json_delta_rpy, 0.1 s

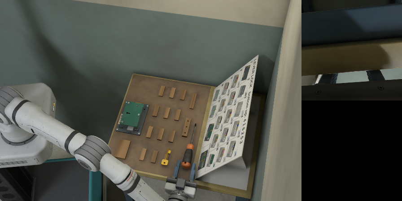R 696 -200 17, 30 95 -5, -95 30 1, 47. Base. Camera 645 -918 1544, -4 56 -83, 100 -6 -8

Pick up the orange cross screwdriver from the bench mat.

{"arm": {"position": {"x": 1.1, "y": 2.7, "z": -0.7}}}
